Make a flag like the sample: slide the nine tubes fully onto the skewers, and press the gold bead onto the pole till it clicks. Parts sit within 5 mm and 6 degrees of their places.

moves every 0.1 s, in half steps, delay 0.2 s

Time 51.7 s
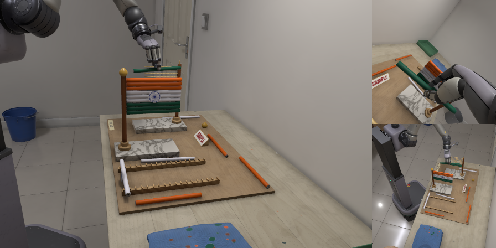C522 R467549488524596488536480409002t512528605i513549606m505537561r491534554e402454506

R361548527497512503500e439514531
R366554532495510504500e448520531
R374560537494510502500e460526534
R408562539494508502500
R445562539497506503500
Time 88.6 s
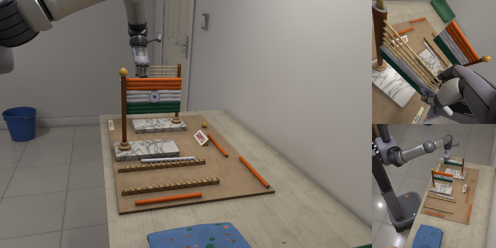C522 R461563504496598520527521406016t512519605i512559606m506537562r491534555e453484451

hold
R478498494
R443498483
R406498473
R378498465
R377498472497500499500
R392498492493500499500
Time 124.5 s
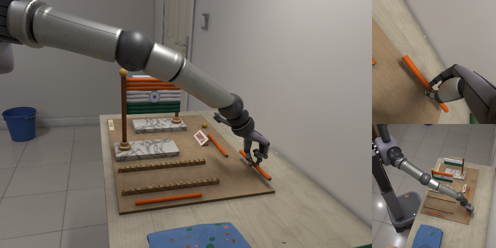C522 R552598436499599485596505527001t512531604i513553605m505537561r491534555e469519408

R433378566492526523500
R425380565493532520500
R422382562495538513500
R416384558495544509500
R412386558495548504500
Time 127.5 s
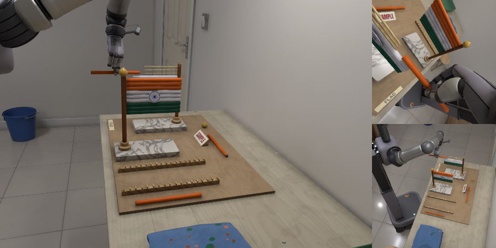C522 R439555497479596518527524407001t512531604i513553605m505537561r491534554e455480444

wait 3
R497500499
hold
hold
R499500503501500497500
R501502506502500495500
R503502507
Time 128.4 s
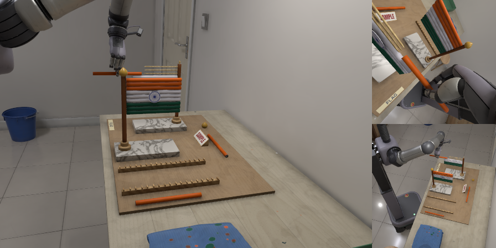C522 R439556497479596519527524407001t512531604i513553605m505537561r491534554e455480444

R505500507
R509500505
R513498505
R520498507
R528498510
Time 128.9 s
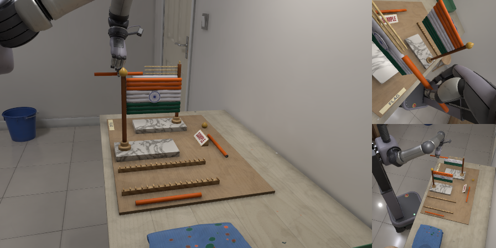C522 R441556499481596519528524407001t512531604i513553605m505537561r491534554e454480445

R548498514
R568498521
R577500523
R574500520
R552498515
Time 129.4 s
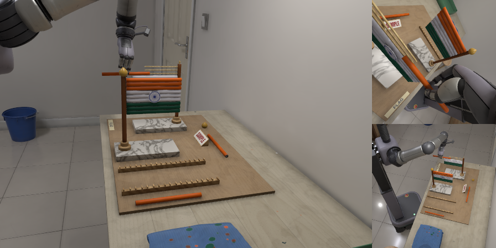C522 R451556502481596519527524407001t512531604i513553605m505537561r491534554e455483446

hold
hold
hold
hold
hold
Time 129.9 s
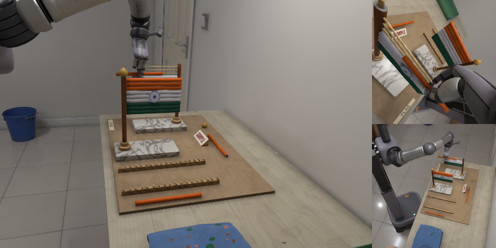C522 R458556504481596519527524407001t512531604i513553605m505537561r491534555e455484447

hold
hold
Rt500501500i500499500
Rt500499500i500499500
Rt500498500i500502500
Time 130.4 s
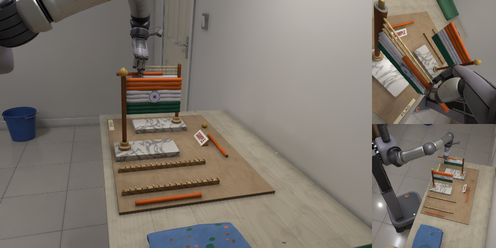C522 R458556504481596520528524407001t512531604i513553605m505537561r491534554e455484447

Rt500497500i500503500
Rt500497500i500504500
Rt500494500i500502500m500500501
Ri499500500r500500501
hold
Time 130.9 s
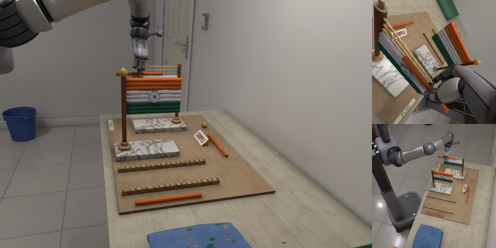C522 R458556504481596520528524407007t512527605i513556605m505537561r491534555e455484447

R478500494
R441500484
R404498474
R378496465
R379498467502502499500
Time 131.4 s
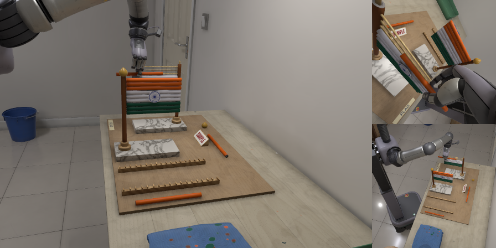C522 R454556503481596520528524407010t512523604i512556605m505537562r491534555e455483446

R397498479503502497500
R429500498501502493500
R461502515502502490500
R498502527503504488500
R542500532504504485500
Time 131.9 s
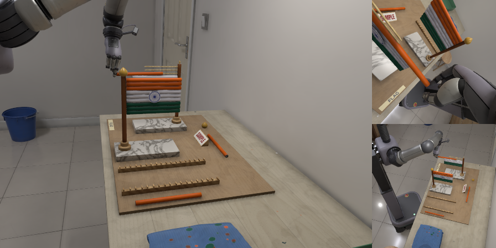C522 R434556499485597521527525407010t512523604i512556605m505537562r491534555e452479447

R569498529503504488500
R576496524502502490500
R564498518501502493500
R547498513
R530498509
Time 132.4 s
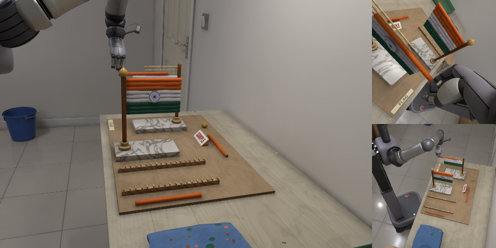C522 R445556504492597523527525407010t512523604i512556605m505537562r491534555e452480449

hold
hold
hold
hold
hold
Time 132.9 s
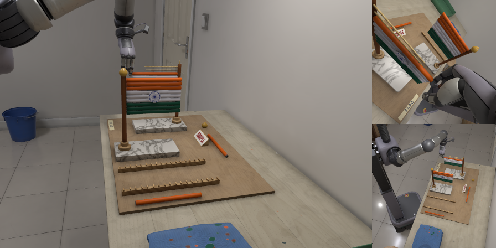C522 R449556506494597524527524407010t512523604i512556605m505537562r491534555e452481449

R493484479
R496470456
R513452425501498502500
R539442403
R562440391502498504500
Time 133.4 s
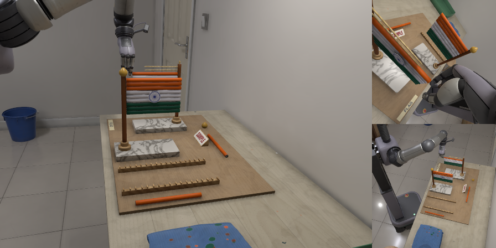C522 R449553501494597524527525407010t512523604i512556605m505537562r491534555e454478444

R576442387501498502500
R584448388501498502500
R589454388
R592462389
R593474388502500499500
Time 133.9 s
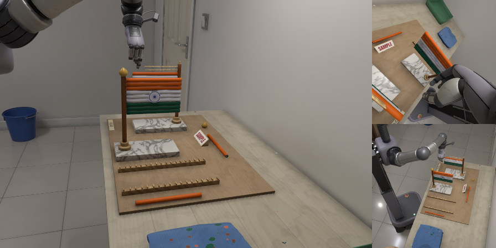C522 R462543481492596525528526408010t512523604i512556605m505537562r491534555e460477418

R598490388502502499500
R599508390503504497500
R596532394
R589556399500506496500
R578582408
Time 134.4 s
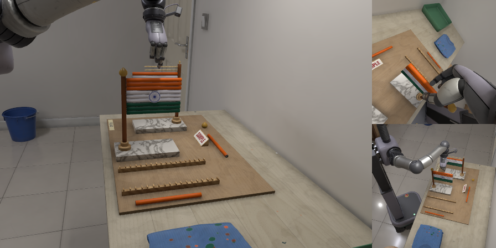C522 R482539459492596527527528408010t512523604i512556605m505537562r491534555e462489395

R568600414497504499500
R557614419496502500500
R546620419494502501500e485610454
R533622419491500499500e478594459
R521620413489500500500e471576458
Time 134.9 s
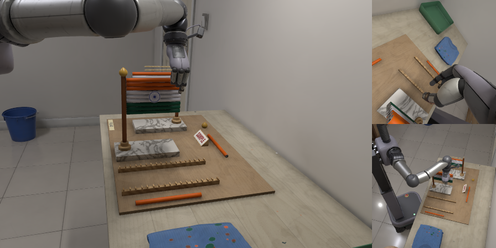C522 R497556442493596527525528407010t512523604i512556605m505537562r491534555e462511383

R508614403486498497500
R496604395483498496500
R483592385480496493500
R472582379477496492500
R464574376476496491500
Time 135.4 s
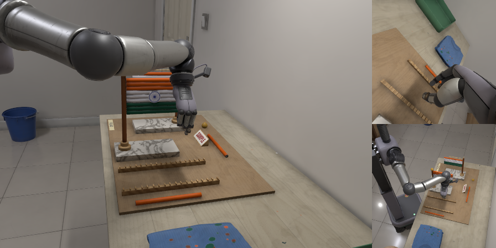C522 R500581421494598518527519406010t512523604i512556605m505537562r491534555e454526374

R461570378476496491500
R463566394479496492500
R469562418482498493500
R479554446
R487544471
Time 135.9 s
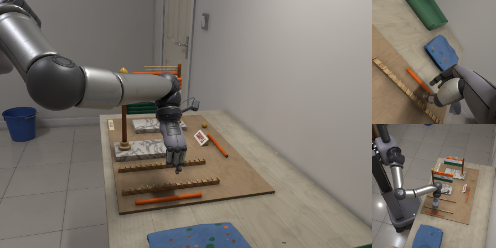C522 R494596398499600503530504405010t512523604i512556605m505537562r491534555e441533363

R494528487497500499500
hold
hold
hold
hold
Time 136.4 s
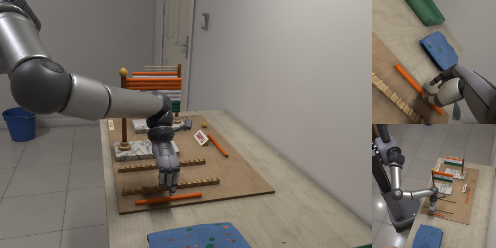C522 R493602394500600501530501405010t512523604i512556605m505537562r491534555e439533362

hold
hold
R500498504e499506503
hold
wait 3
R499514503
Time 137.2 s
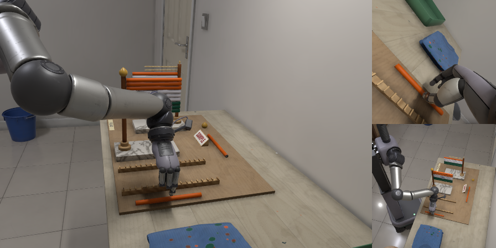C522 R493602394500600501530500405010t512523604i512556605m505537562r491534555e439534362

R499530503498500501500
R499542503
R500542500
R499530503
hold
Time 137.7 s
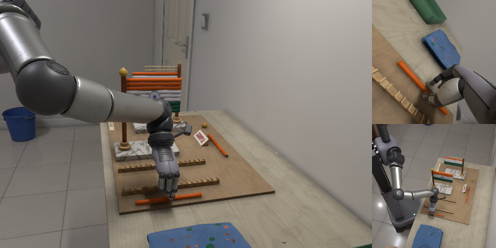C522 R493608394500600500530500405010t512523604i512556605m505537562r491534555e441534364

R499504503
Rt501499500
hold
hold
Rt501503501
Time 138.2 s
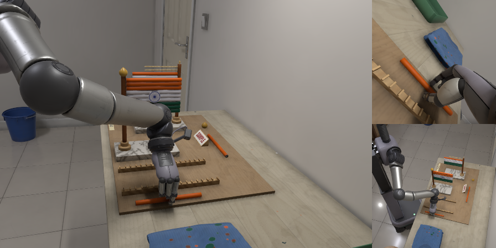C522 R493609394500600500530500405010t512524604i512557605m505537562r491534555e441535364

hold
Rt501504500
Rt501506500
Rt501507500
hold
Rt501509499
Rt501510499
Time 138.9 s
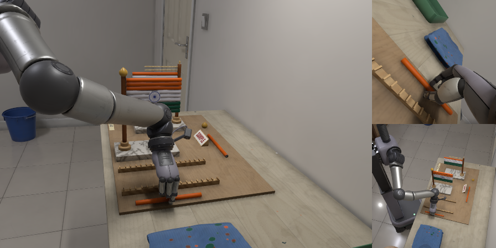C522 R493608395500600500530500405006t511527606i512556605m505537562r491534555e441535364

Rt501506498i500498499
Rt501505498i500497499m500500499r500500499
Ri500497500
hold
R497502499r500500499
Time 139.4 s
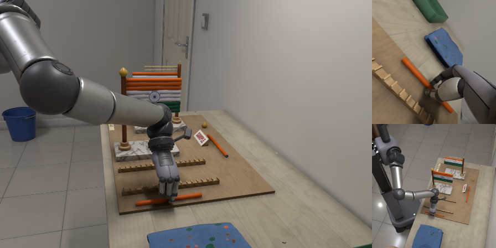C522 R493609395500600500530500405001t512532605i513555605m505537561r491534555e441535364

R497492499
R499478503
R501458513501502502500
R503438532503502501500
R507422558504506505500e524492516
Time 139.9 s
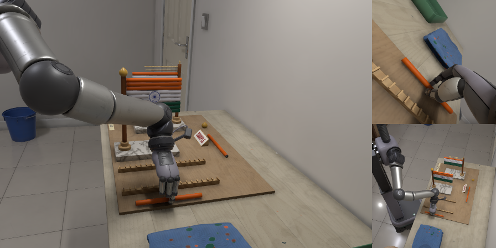C522 R493605395500600500530500404000t512533604i513554606m505537561r491534554e441534364

R512414584508506508500e549476533
R516410604508508509500e569456549
R516410613509508511500
R513408616508508509500
R512406614510508509500
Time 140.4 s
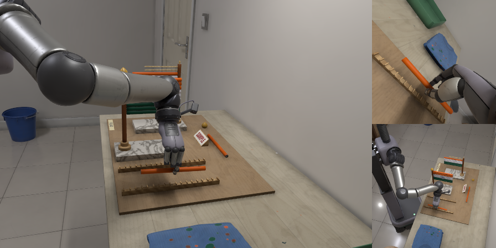C522 R495591410495600505526506404000t512533604i513554606m505537561r491534554e450528370

R508400610509506507500
R503394603511506504500
R498388597508504503500
R493382590507502501500
R487378586506500499500
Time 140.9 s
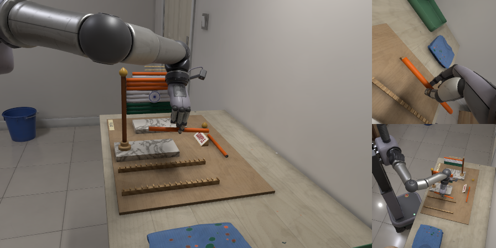C522 R497571432491599511521513403000t512533604i513554606m505537561r491534554e462511384

R480378585
R469384585504498498500e505410561
R458392590501496497500e496394571
R444410598499496498500e487386586
R430432606495494498500e476384602
